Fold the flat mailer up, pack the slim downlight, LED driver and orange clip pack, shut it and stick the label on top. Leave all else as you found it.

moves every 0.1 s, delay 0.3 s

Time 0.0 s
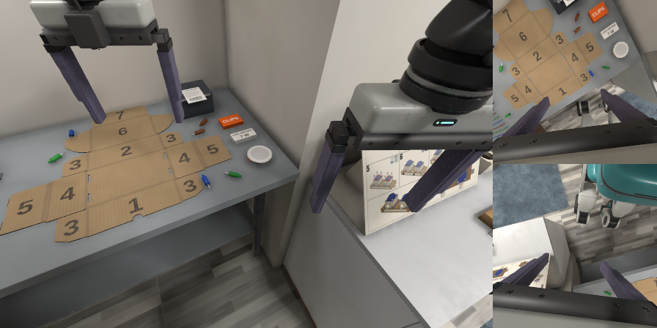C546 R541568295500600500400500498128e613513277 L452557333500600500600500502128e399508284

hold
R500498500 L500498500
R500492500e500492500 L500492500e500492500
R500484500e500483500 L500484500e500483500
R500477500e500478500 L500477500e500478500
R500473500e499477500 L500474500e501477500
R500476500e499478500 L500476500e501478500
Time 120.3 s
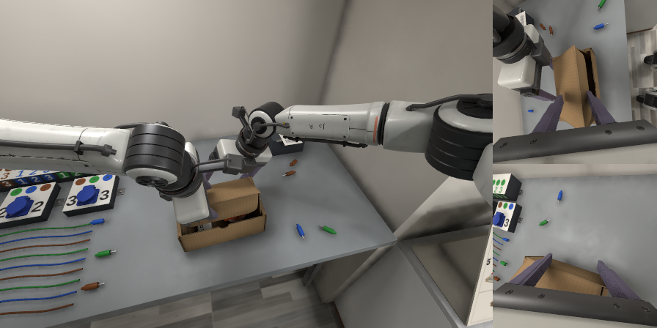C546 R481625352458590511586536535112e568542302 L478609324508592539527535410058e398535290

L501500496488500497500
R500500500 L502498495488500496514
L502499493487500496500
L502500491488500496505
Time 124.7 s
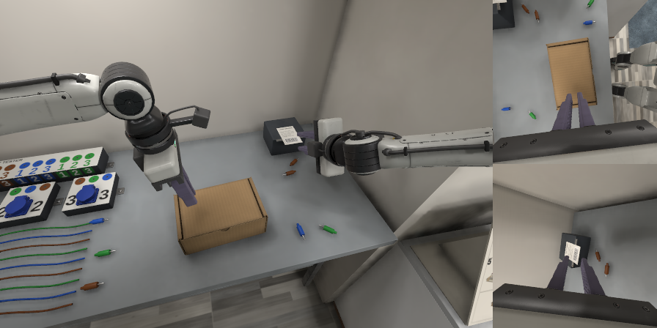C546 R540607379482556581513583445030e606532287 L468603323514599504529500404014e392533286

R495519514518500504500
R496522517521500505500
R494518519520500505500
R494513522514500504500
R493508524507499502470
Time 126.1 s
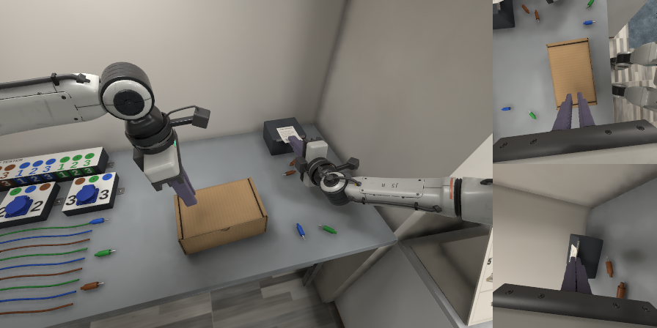C546 R536617393478524595506597477000e599560288 L468603323514599505529500404014e392533286

R503480489493500498500
R504474482491500498500
R505474478491500498500
R504483485
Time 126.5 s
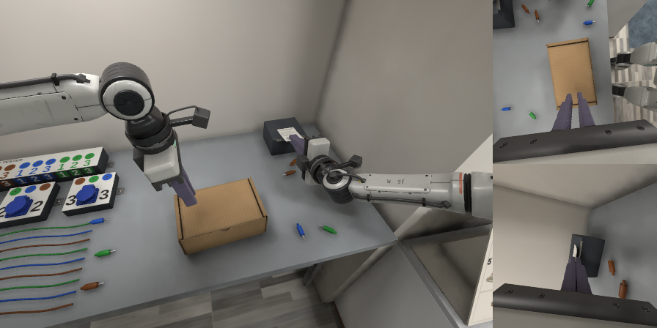C546 R537613391479527594506596474000e601555288 L468603323514599504529500404014e392533285

R501495494
hold
hold
R486494494499490501500 L504503501499500502500
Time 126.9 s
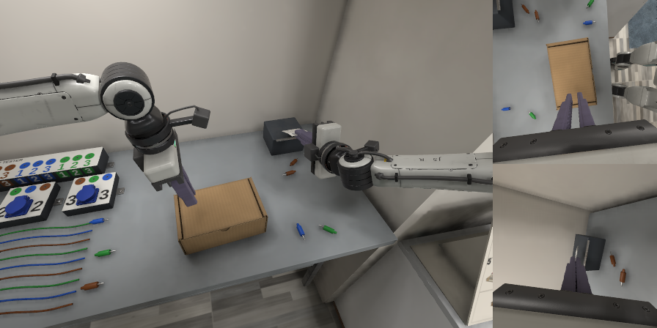C546 R538604384479537591508593464000e608543286 L468603323514599504529500404014e392533286

R472487487498480501500e509485494 L507506502499500504500
R468484482499476501500 L506505501
R467484479500475501500 L502502501500500501500
R467483477500476500500
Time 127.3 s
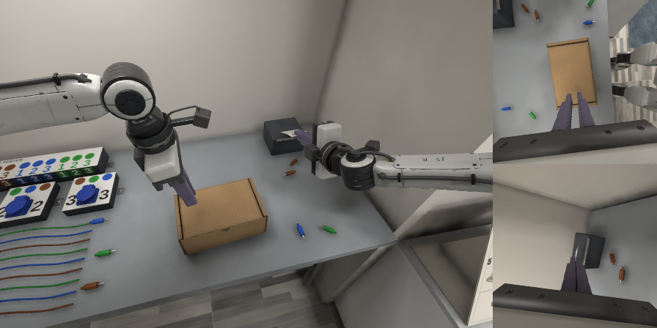C546 R536603382474538589510593464000e609543285 L469604323513599504529500404014e394533286

R469484477500476500500
R471489475500476500500
R473495472499476500500
R473497470499476500500
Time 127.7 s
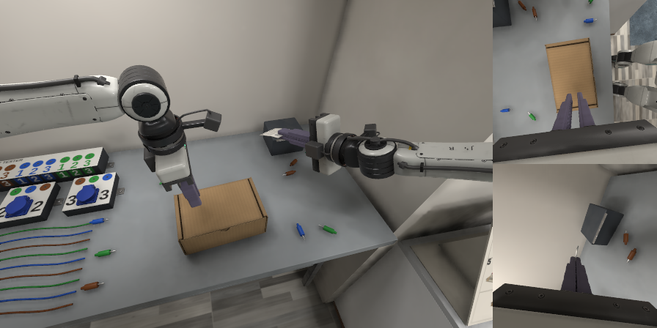C546 R522596373444538574522592469000e613537282 L470605324510599503529500404014e396533288

R474499470500476500500
R474500470500476500500
R475501469500475500500
R476503469501475501500
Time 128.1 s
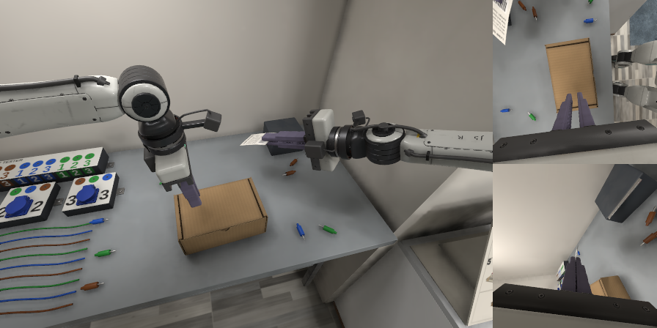C546 R510592361422539549532592478000e613538281 L470605324510599503529500404014e396533288

R478507469501476502500
R480514468500476501500
R482521468500476501500
R483525468500476502500
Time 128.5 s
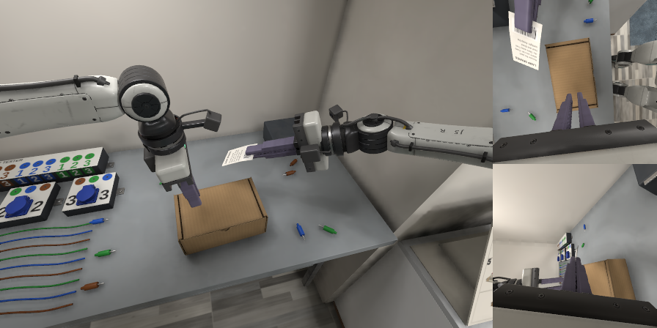C546 R499593348410539518538592492000e609542285 L470605324510599503529500404014e396533288

R485523470500478502500
R491514481500486501500
hold
hold
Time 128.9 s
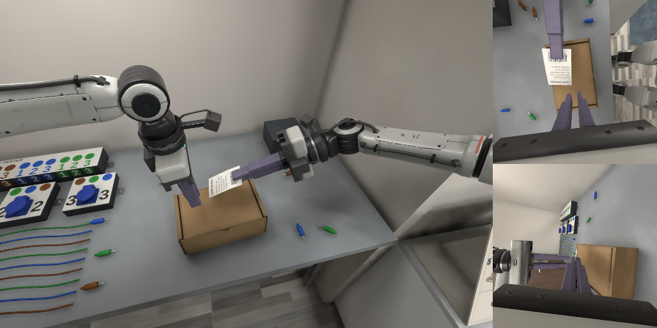C546 R491601334408536484536593506000e598550291 L470605324510599503529500404014e396533288

hold
R499509500 L504508501
R497516499499500502500 L509515503
R499517500498500504500 L511518504e511505507
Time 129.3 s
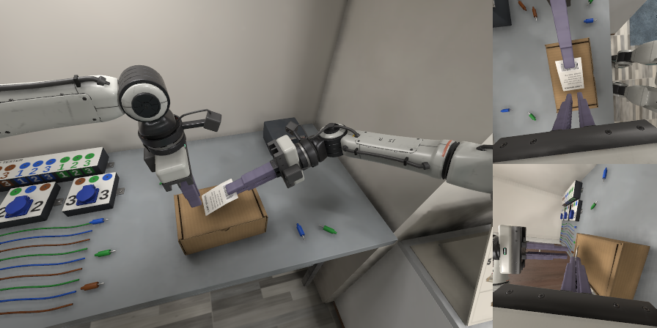C546 R488605330410536473534593510000e593553293 L470605324510599503529500404014e396533288

R501513501498500506500 L511516503
R503510501499500507500 L508514502
R503508501499500506500 L504513501
R501505501499500504500 L502512501
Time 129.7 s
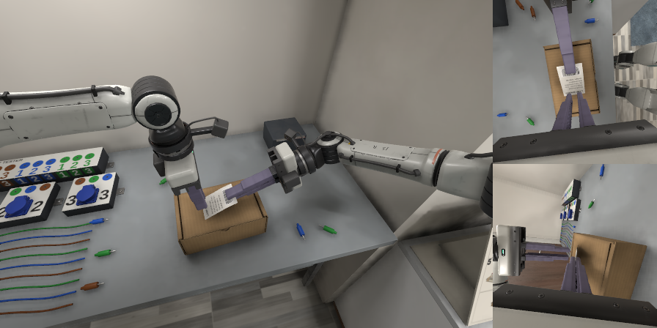C546 R488610329410533473531595509000e590558293 L473610325510599503529500404014e399535290

L501510500
L500506500
R501499500500500499513
R501497500
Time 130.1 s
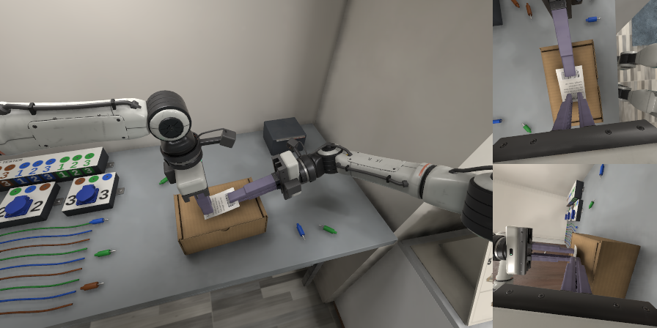C546 R489613330407525472524597507000e588564292 L476615325510599503529500404014e402538292

R502495500499500500500
hold
R502498501
hold
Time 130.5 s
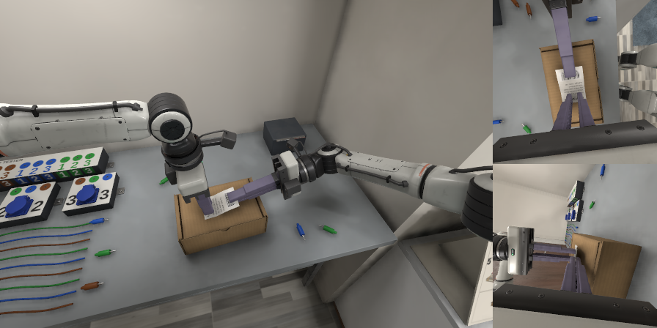C546 R489613330407525472523597508000e588564292 L476616326510599504529501404014e402538292

R502500501
R512499504
R523498508500500499500
R531494511501500496500
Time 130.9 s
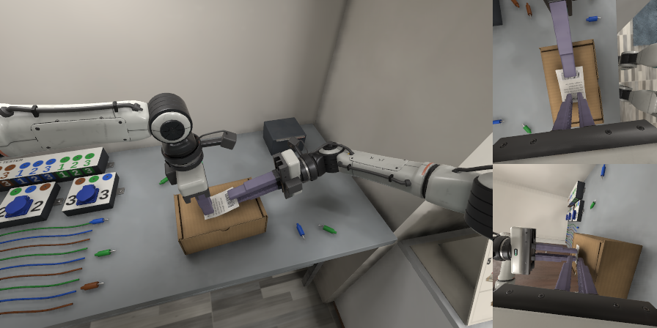C546 R489612330407524472523597507013e589563292 L476616326510599504529501404013e402538292

R533490511502500493537 L500505500
R526488508503500489500e518470500 L504499501
R518487505504500485500 L509494502
R514486504505500483500 L516495505
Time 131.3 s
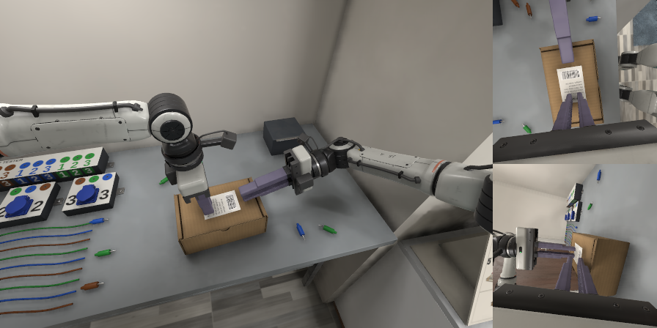C546 R496611332407525472524597507013e592561291 L476616326510599504529501404013e402538292

R513485504505500484500 L518499505
R513486504505499484500 L512506503
R512487504504499485500 L504509501
R507492502503500490500 L500507500
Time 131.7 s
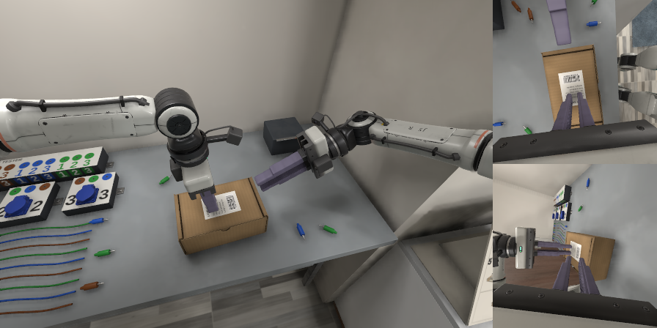C546 R507604335415547475545589513030e600547291 L480615327510599503529500404014e405537293

L500505500
R501501501 L504499502
L509494503
L515495505
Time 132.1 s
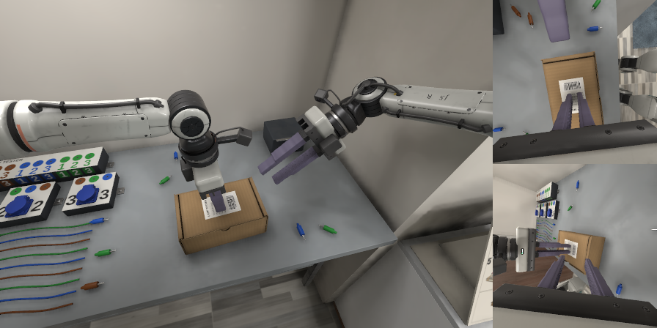C546 R512599337426563478561577518050e601535291 L483616328510599504529501404013e408539295

L518499505
L513506503e514500505
L504509501
L499506500
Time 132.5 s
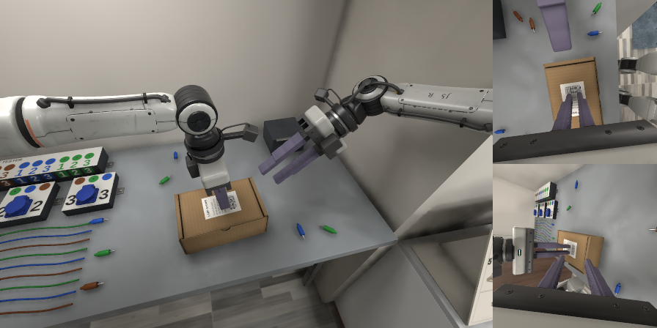C546 R512599337427564478562576518050e601534291 L486615329510599503529500404014e412538296

L499504500
L499495500499500500500
L497483500499500500526
L488470497
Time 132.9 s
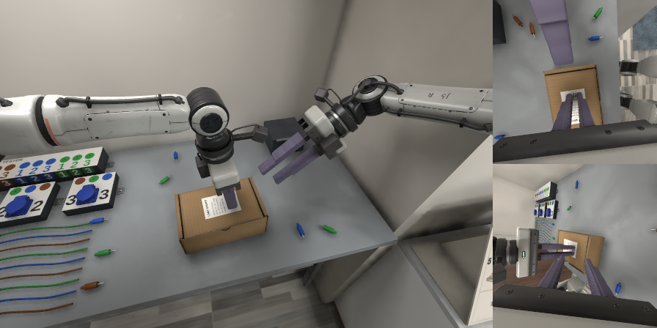C546 R512599337427564478562576518050e601534291 L490616330510599504529501404014e415538298

L478464493
L474462492
L475465493
L484479495
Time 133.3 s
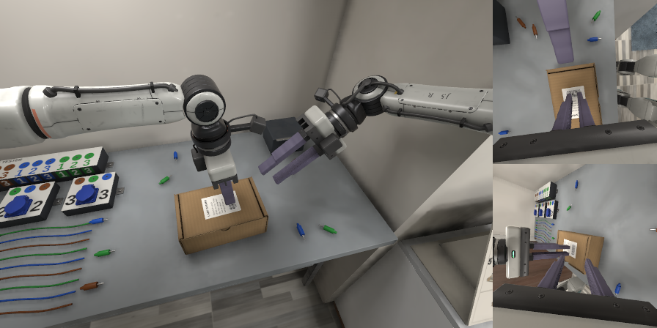C546 R512599337427564478562577518050e601534291 L487609329510599503529500404014e412535296

hold
hold
hold
hold
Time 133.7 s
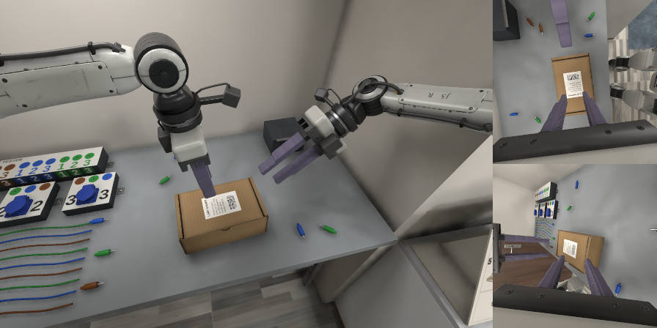C546 R512599337427564478562577518050e601534291 L478595326510599503529500404039e403529292

L500500500
hold
hold
hold
